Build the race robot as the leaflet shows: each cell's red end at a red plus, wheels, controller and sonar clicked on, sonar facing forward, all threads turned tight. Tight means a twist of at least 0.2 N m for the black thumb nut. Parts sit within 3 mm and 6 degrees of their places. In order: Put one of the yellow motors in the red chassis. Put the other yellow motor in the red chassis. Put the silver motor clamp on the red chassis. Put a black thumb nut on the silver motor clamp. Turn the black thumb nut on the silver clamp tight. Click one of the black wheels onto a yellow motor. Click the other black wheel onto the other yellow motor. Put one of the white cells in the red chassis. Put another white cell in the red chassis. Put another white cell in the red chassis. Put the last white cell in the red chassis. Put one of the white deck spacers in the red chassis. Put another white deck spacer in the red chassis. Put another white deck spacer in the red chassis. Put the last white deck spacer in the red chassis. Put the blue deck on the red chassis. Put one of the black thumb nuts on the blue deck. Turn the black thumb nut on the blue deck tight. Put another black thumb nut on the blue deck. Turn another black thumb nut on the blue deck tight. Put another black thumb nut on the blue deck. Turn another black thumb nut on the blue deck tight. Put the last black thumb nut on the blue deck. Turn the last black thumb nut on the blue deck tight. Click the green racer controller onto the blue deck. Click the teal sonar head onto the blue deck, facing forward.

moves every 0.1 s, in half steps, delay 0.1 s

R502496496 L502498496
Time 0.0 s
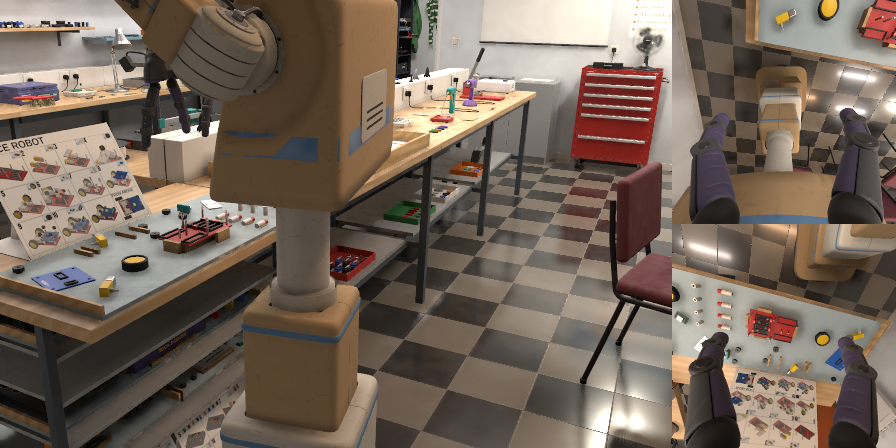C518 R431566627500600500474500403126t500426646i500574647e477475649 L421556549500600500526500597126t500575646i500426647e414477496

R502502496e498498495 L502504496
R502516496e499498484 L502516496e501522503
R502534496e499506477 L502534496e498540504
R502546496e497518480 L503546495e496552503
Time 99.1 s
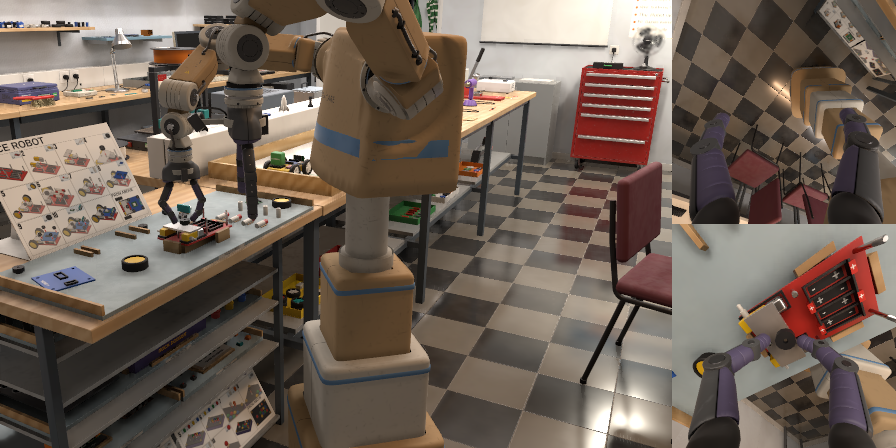C518 R405626636500600500584500555031t500476646i500523647e426523674 L464573500500600500476500597126t500575646i500426647e507490469

R502498501499388502500e500508500
R502496501500388500500
R504498502500386500500e499504497
R502496501501386503500
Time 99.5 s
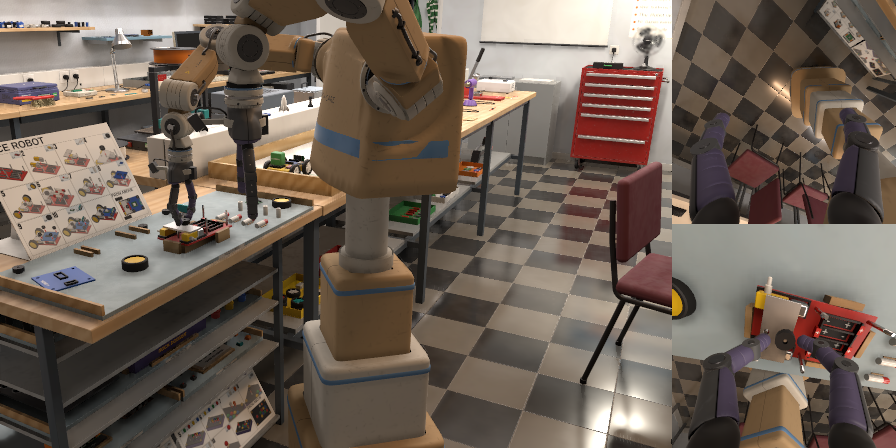C518 R405626635500600499520501598031t500476646i500523647e426523675 L464573500500600500476500597126t500575646i500426647e507490469

R502498501501388503500e499506497
R502498501500386500500
R504498502500388500500
R502498501500410500500
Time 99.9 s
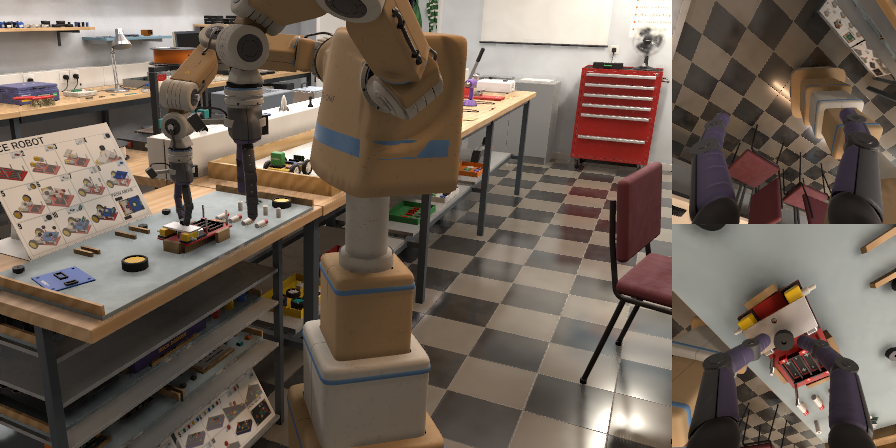C518 R405626635500600500443500582031t500476646i500523647e426523674 L464573500500600500476500597126t500575646i500426647e507489469

R502502501500452500500
R502504501500486500500
hold
hold
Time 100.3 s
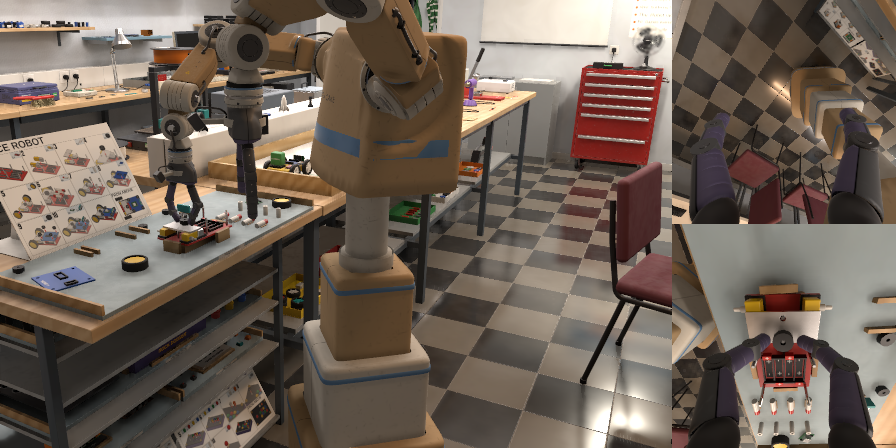C518 R405627635500600500415500553031t500476646i500523647e426522673 L464573500500600500476500597126t500575646i500426647e507489469

hold
Rt500505500i500495500
hold
Ri500495500
Rt500505500i500495500
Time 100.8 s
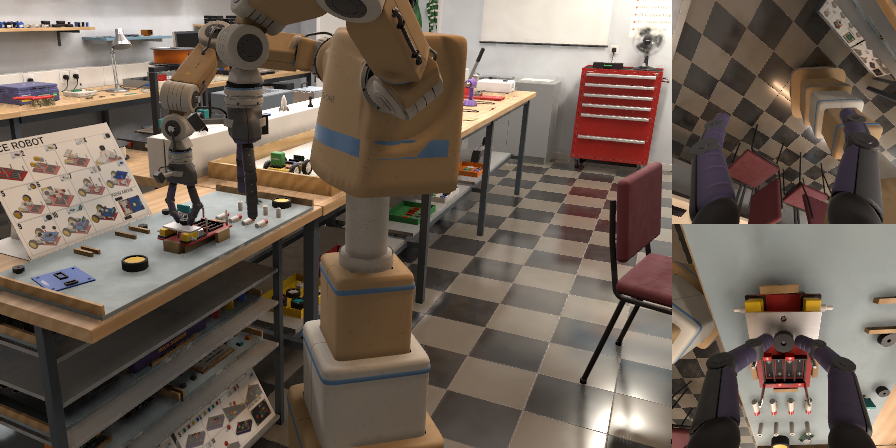C518 R405627635500600500415500553023t500480646i500520647e426522673 L464573500500600500476500597126t500575646i500426647e507489469

Rt500501500i500499500
Rt500505498i500492497
Rt500510496i500485494
Rt500513495i500480492
R502498501500524500500
R502498501500566500500t500513495
R502498501500600500500
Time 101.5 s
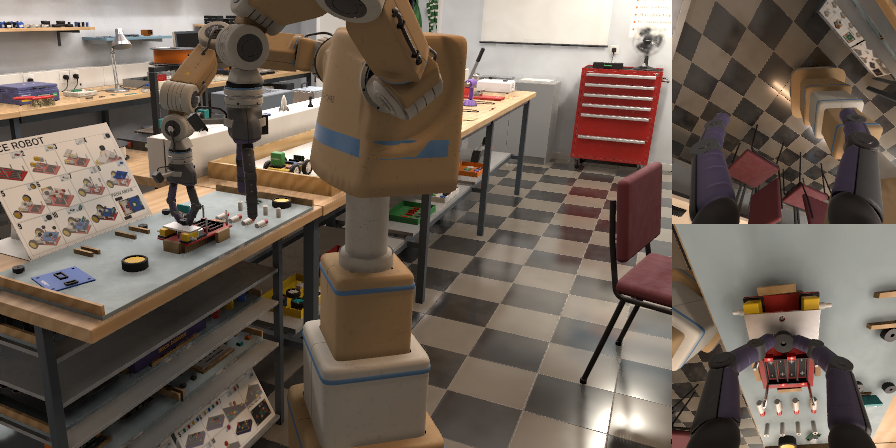C518 R405627635500600500422500563019t500482646i500517646e426522673 L464573500500600500476500597126t500575646i500426647e507489469

R502496501500610500500
R502496501500614500500
R502498501500614500500
R502496501500614500500
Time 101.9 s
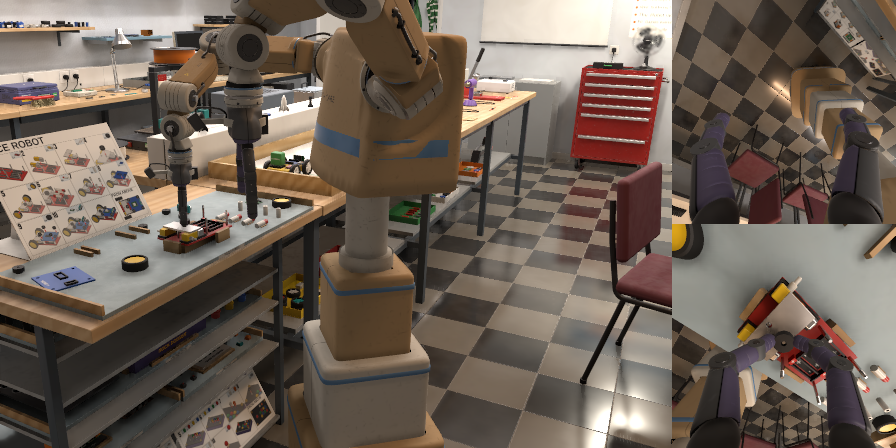C518 R405627636500600500488500599019t500482646i500517646e426526675 L464573500500600500476500597126t500575646i500426647e507489469

R503496499500614500500
R503498499499616502500
R503496499499616502500e499516502
R503496499500612500500
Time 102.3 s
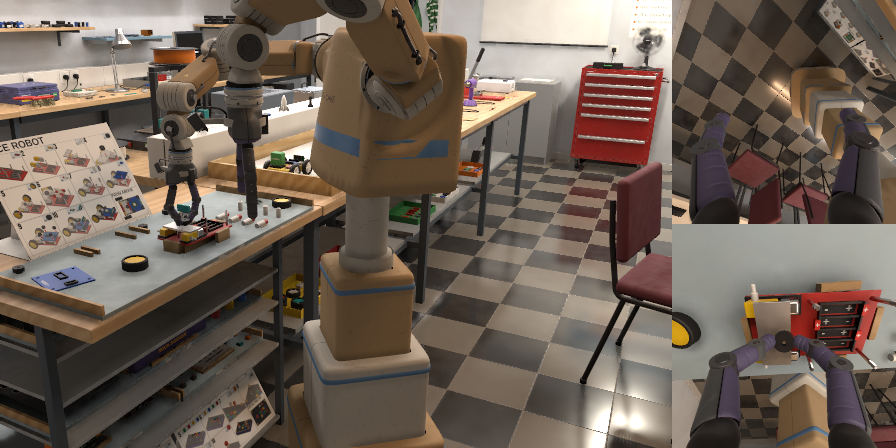C518 R405627636499600500564501577018t500483645i500517646e426531678 L464573500500600500476500597126t500575646i500426647e507489469

R501496498498612499500
R501498498498614499500
R501496498500612500500
R501496498500612500500e501506498
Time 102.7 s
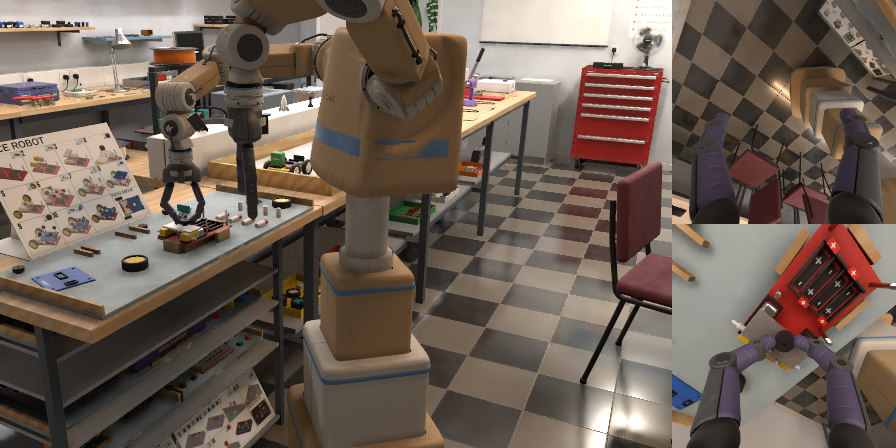C518 R405627636500600499600500509018t500483645i500518647e427534679 L464573500500600500476500597126t500575646i500426647e507489469

R501496498500614500500e498498495
R501496498500614500500
R501496498500614500500e498500495
R500496500499612502500
